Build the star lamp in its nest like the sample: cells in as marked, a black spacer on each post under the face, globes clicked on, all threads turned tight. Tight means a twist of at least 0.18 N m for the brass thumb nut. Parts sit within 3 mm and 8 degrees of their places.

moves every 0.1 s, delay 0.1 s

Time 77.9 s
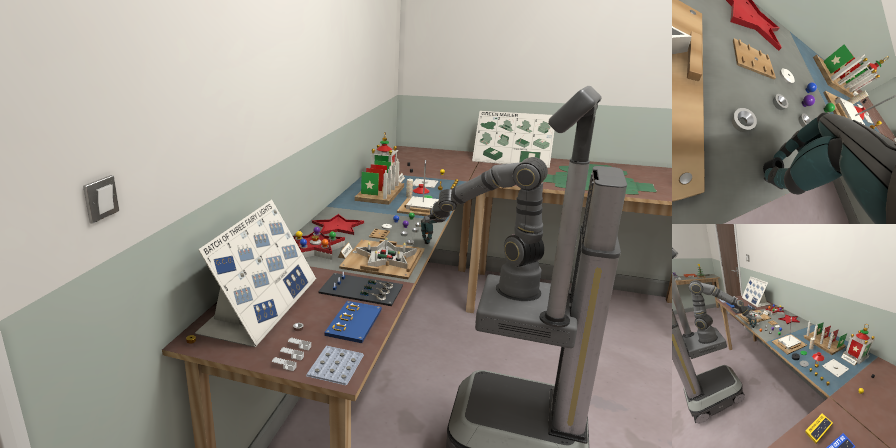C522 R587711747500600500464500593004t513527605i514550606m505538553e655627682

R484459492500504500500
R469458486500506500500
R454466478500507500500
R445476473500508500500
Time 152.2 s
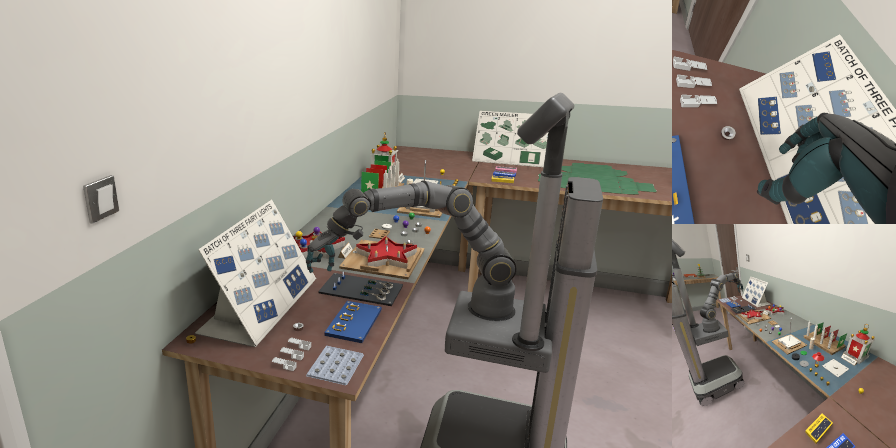C522 R490678613500600500402500482025t513513605i513565605m505536562e589639647

B496536500
B497527500
B498518500
B499510500
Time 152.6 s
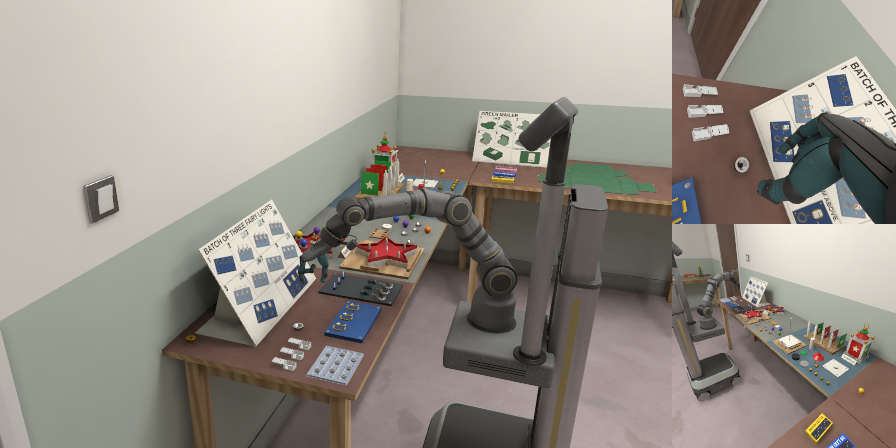C522 R486678597500600500402500482025t513513605i513565605m505536562e585639631

hold
hold
R499501501
R494510501
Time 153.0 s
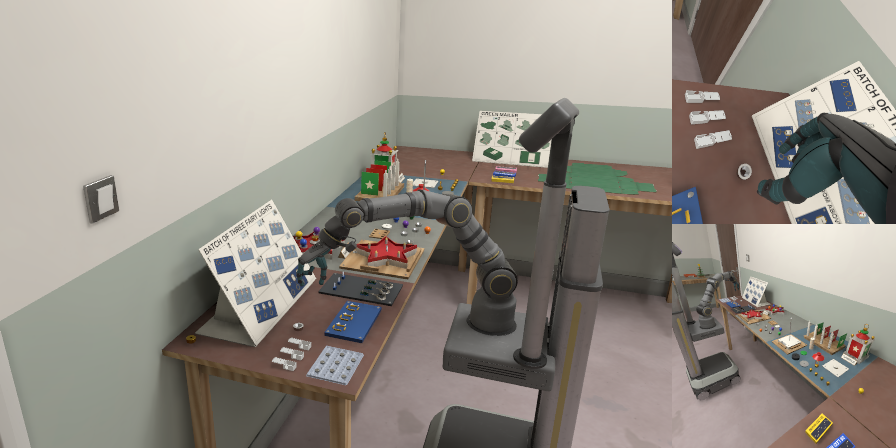C522 R486678595500600500402500482025t513513605i513565605m505536562e585639629

R488521502
R482531504
R480537505
R482538504500501500500
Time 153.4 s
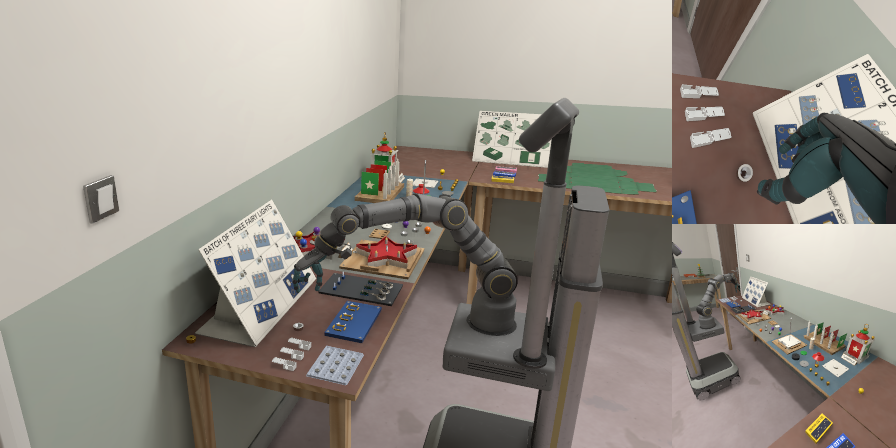C522 R482685596500600500402500482025t513513605i513565605m505536562e581641629

R486535503
R492529502
R497522502
R499513501
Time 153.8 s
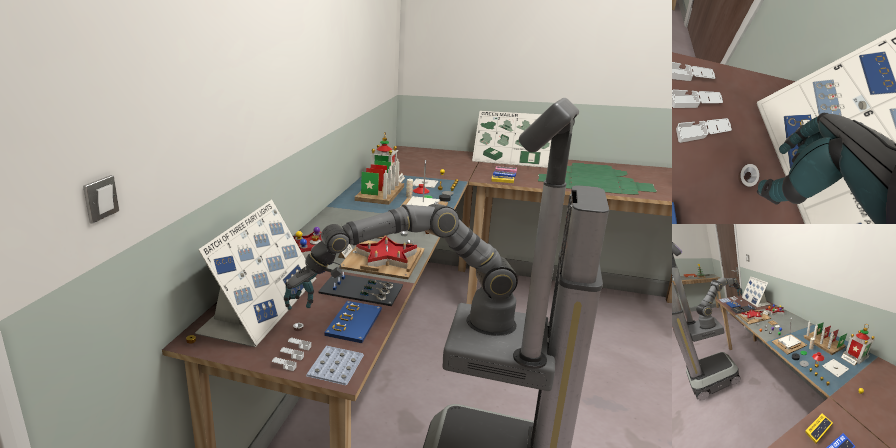C522 R476698597500600500402500483025t513513605i513565605m505536562e576646628

hold
R500500501
hold
hold
hold
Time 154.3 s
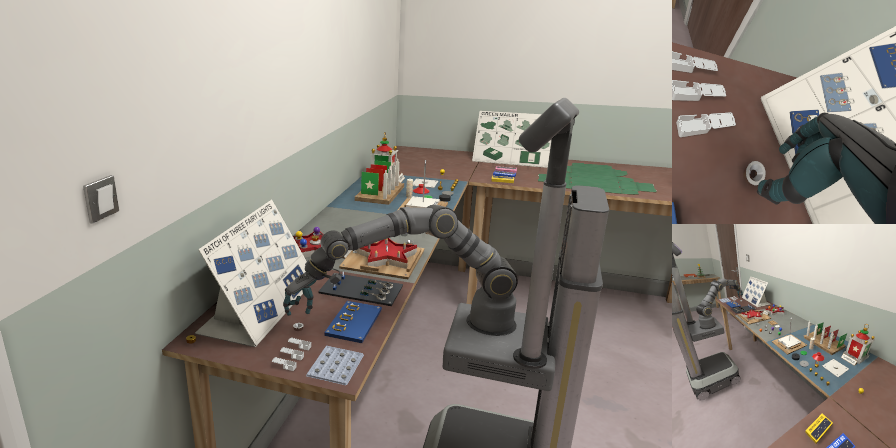C522 R476701597500600500402500483025t513513605i513565605m505536562e575647628

hold
R500499500
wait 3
R501508501
R501516501
R500521501
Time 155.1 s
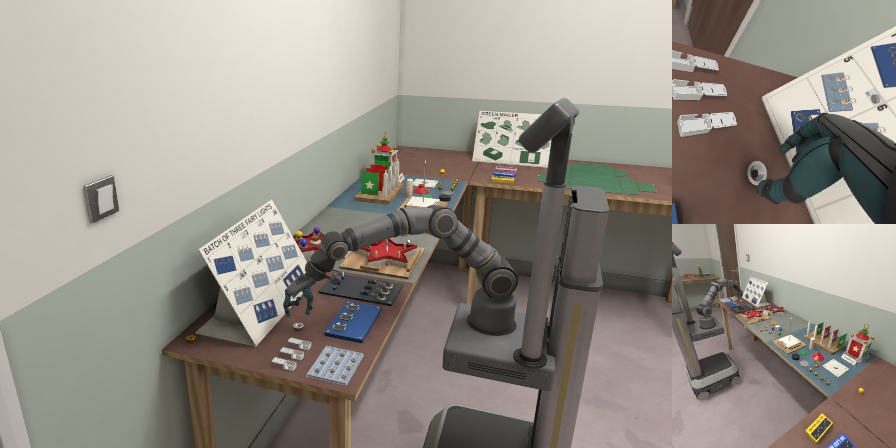C522 R476703597500600500402500483025t513513605i513565605m505536562e575647628

R500521500
R500519500
R501516500
R500509501
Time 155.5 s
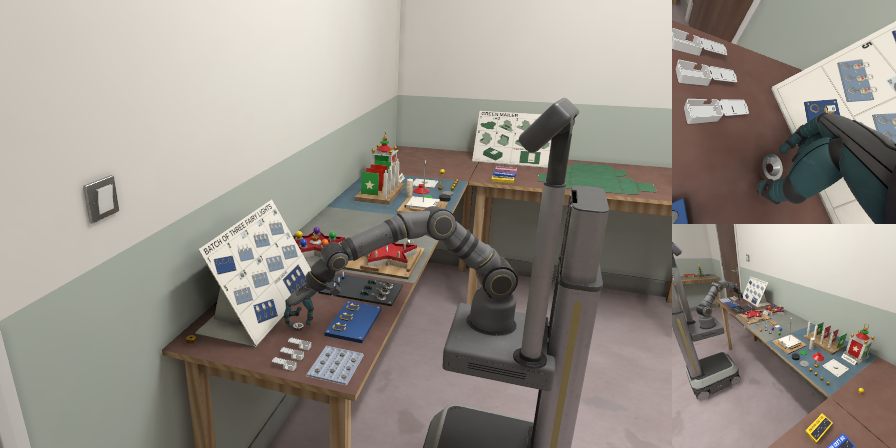C522 R476711597500600500402500483025t513513605i513565605m505536562e574648628

R501504501
hold
Rt500503500i500498500
Rt500505500i500495500
hold
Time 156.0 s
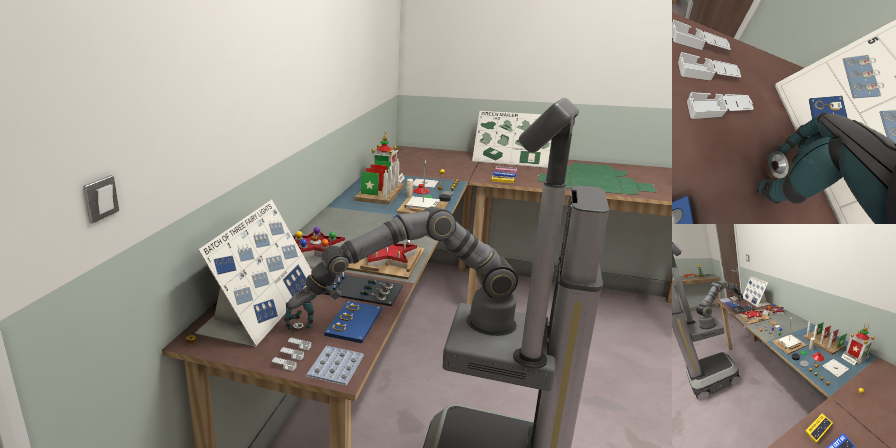C522 R476713597500600500402500483024t513514605i513565605m505536562e574648628

Rt500505500i500495500
Rt500505500i500496500
Rt500505500i500496500
Rt500505500i500496500
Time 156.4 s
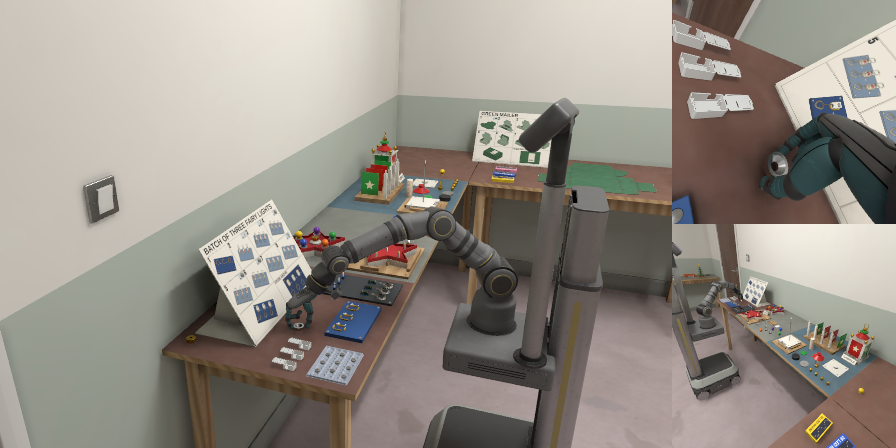C522 R476713597500600500402500483017t513519605i513559605m505536562e574648628

Rt500506500i500495500
Rt500504499i500497499
Rt500508498i501493498m500500498
Rt500512496i501490497m500500497
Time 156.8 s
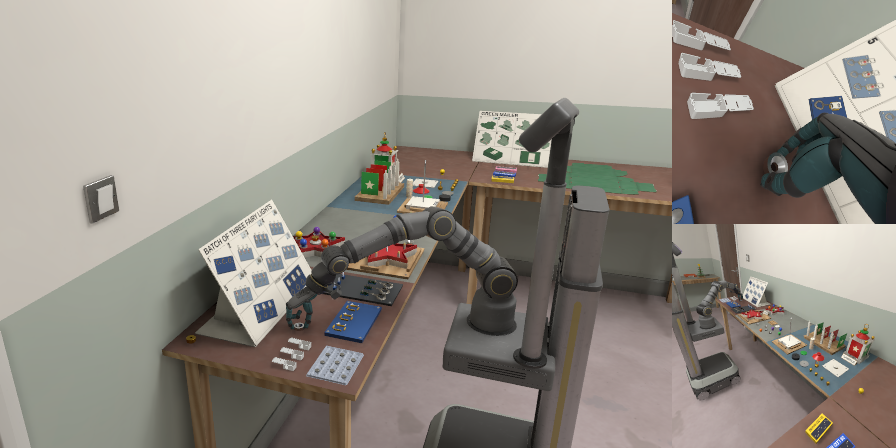C522 R476713597500600500402500483014t513521605i513558605m505536562e574648628

hold
Rt501508498i501493498m501500497
Rt501504499i501495499
Rm500500497
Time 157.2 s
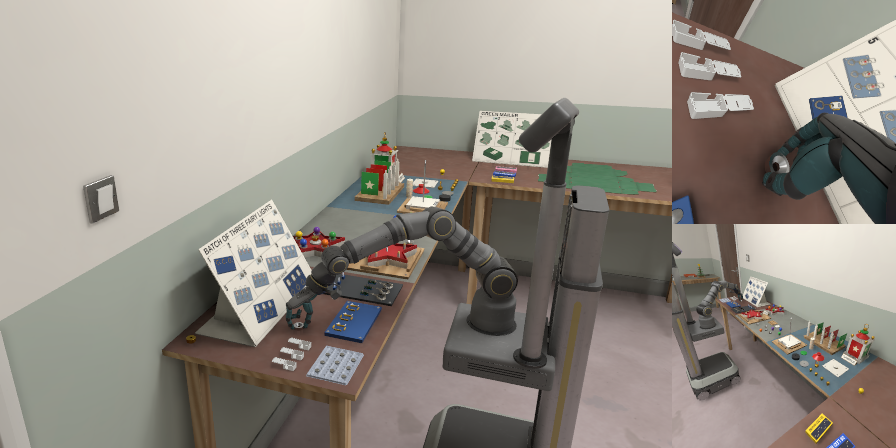C522 R476713597500600500402500483012t513522604i513557605m505537559e574648628

Ri500495499
R500492501
R501478502
R508465510499499500500
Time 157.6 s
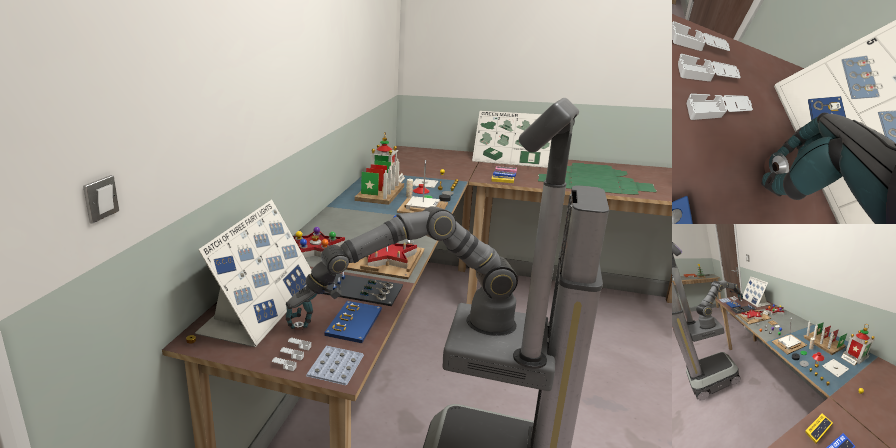C522 R476711597500600500402500483013t513522604i513557605m505537556e574648628

R521460522499498500500
R534465535500497500500
R543474544500497500500t500506499
R548483549500497500500t500507499i501493499m500501499
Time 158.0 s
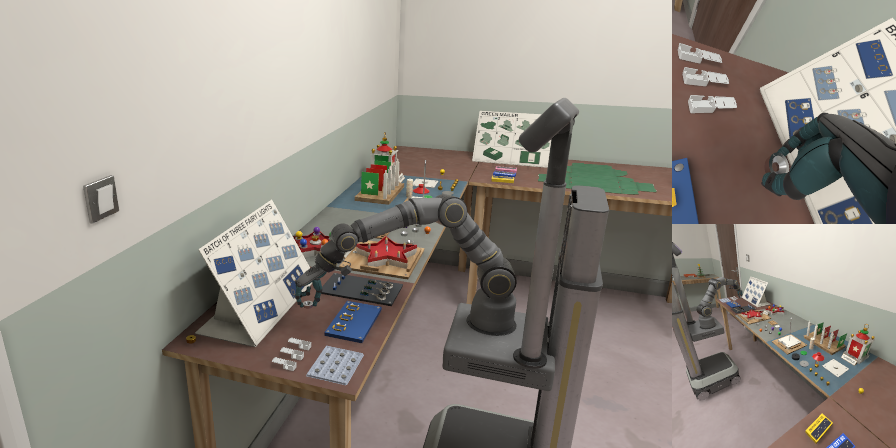C522 R484698606499600500402499480013t513522604i513557605m505536556e582640633

R551487552500497499500t500508499i501492499
R551488552500496499500t501509498i501491498m500501498
R551488552500496499500t501510498i501490498m500500498
R550488551500496499500t501511497i501489497m500500498
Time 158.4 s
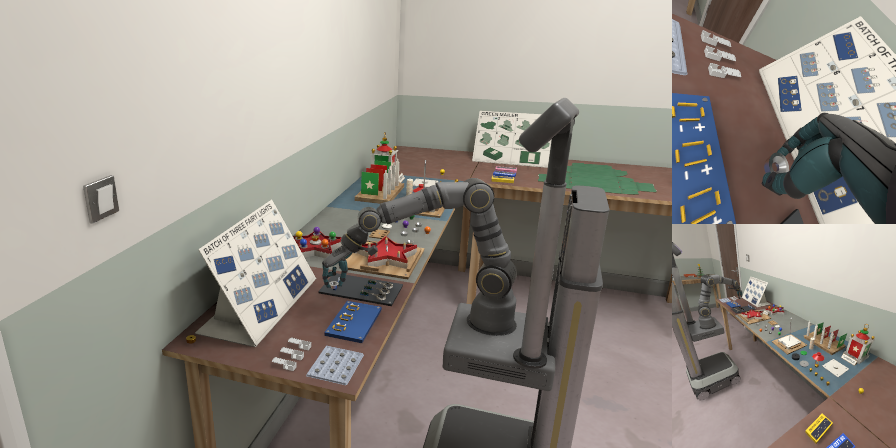C522 R503693625499600500403499476013t513522605i513557605m505538555e602630637

R549489549500497499500
R544489545500497499500
R539490540
R531492532
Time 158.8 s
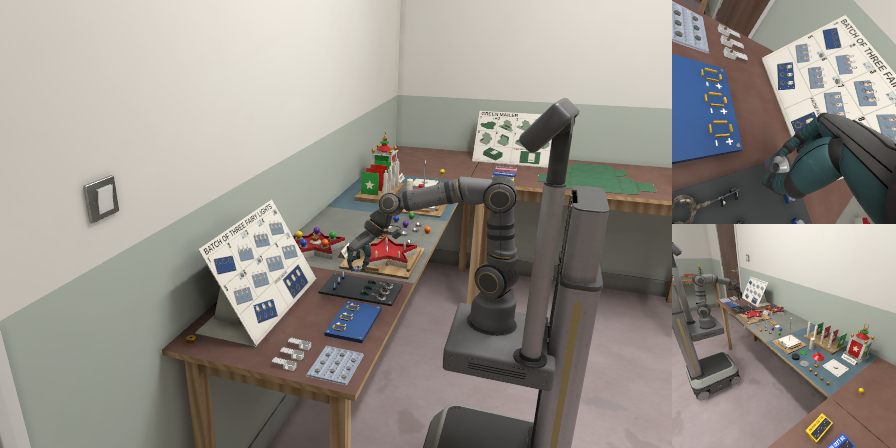C522 R520689642499600500404499472012t513522604i512557605m505537553e617627631

R524494525
R516497517
R508498510t500507498i501493498
Rt500504499i501496499
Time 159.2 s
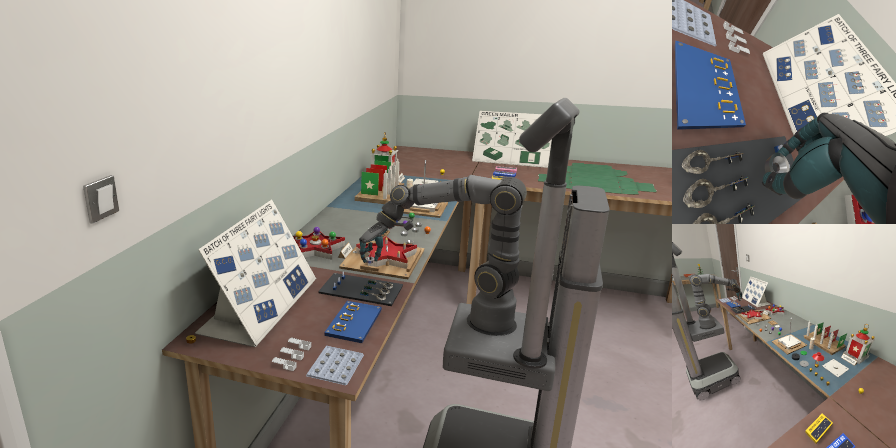C522 R529687651500600500404500472012t513522604i512557605m505537553e622627628

Rm500500501
Rm500500502
hold
hold
R499500500
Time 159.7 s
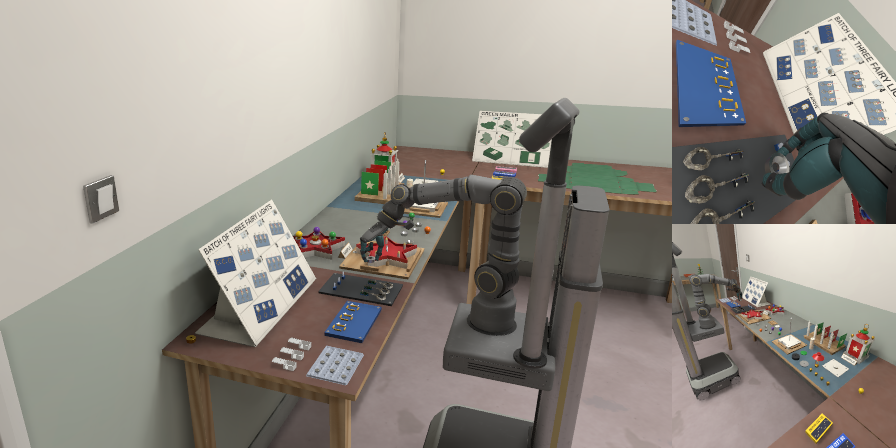C522 R529686651500600500404500472013t513522604i513557605m505537555e622627628

hold
R499501501
hold
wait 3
B499495500
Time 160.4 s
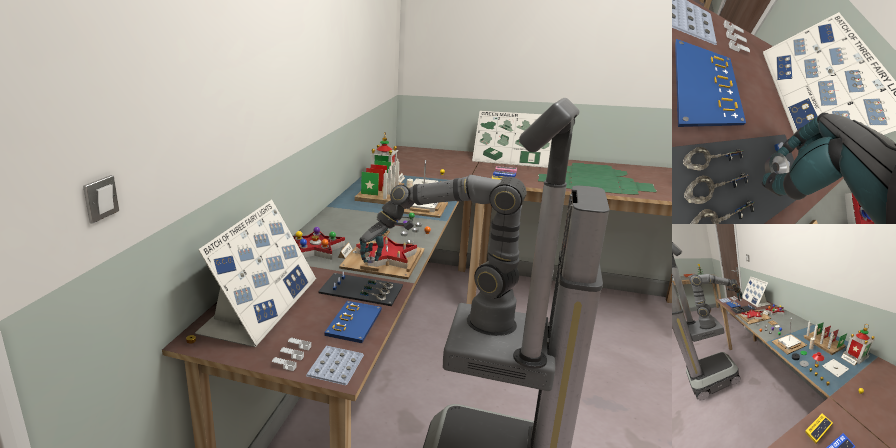C522 R529687651500600500404500472013t513522604i513557605m505537555e622627628

B496484499
B493471499
B491460499
B489452498
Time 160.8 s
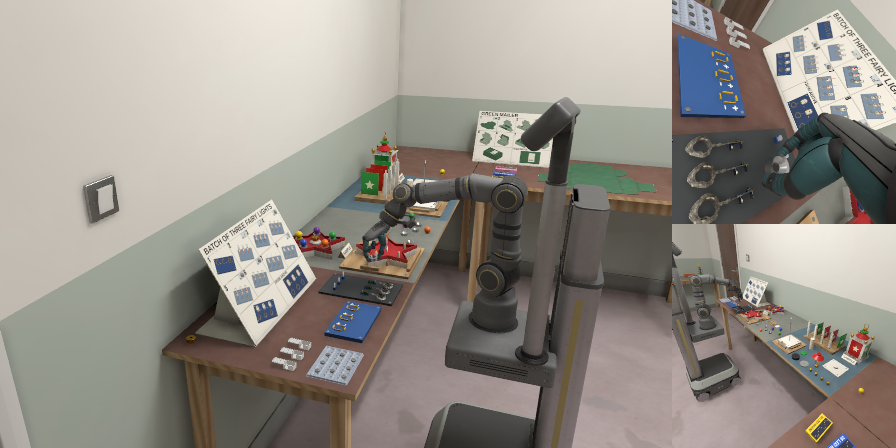C522 R532687657500600500404500472013t513522604i513557605m505537555e626627633

B487445498
R500499500 B486440498
B485436498
B485436498
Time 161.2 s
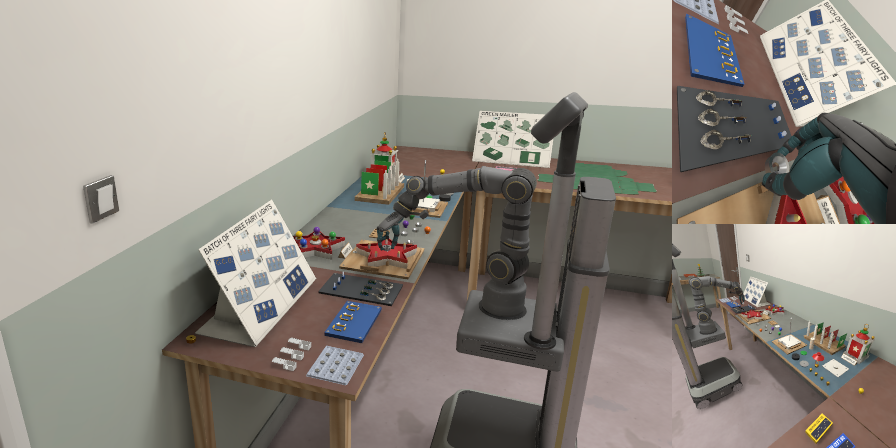C522 R545687677500600500404500472013t513522604i513557605m505537555e639627653

B486438498
B487442498
B488449498
B490457498
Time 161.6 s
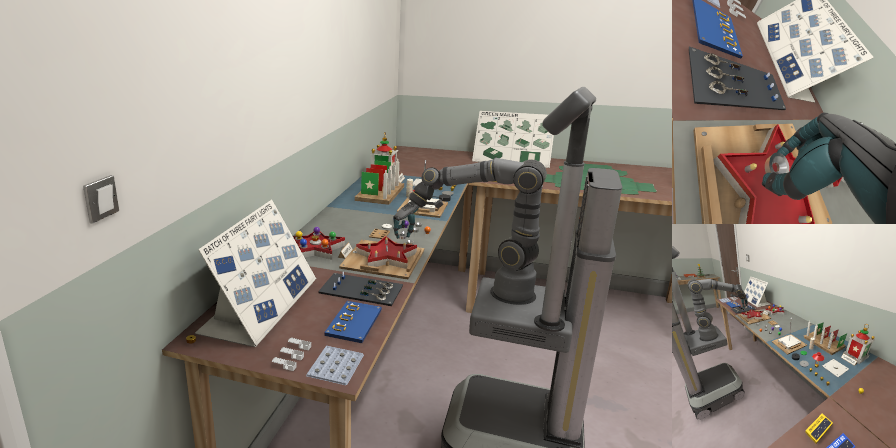C522 R561687701500600500404500473013t513522604i513557605m505537555e654627676

B492467499
B495478499
B498490500
hold
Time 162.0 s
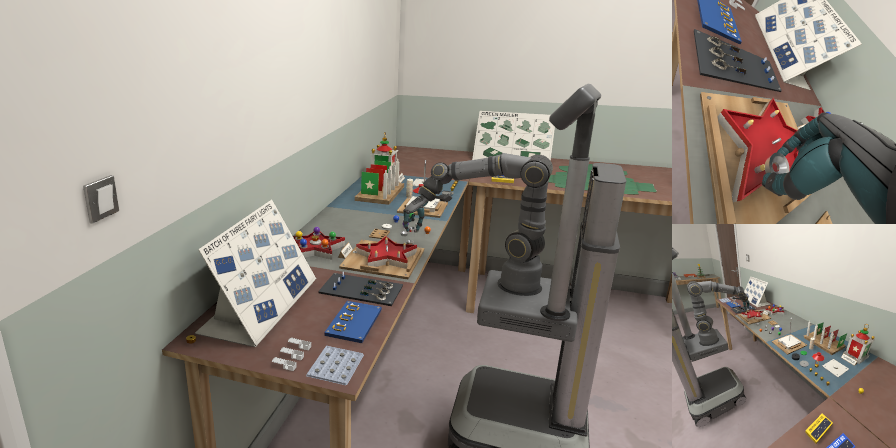C522 R569687715500600500404500473013t513522604i513557605m505537555e662627689

hold
hold
hold
R490509500
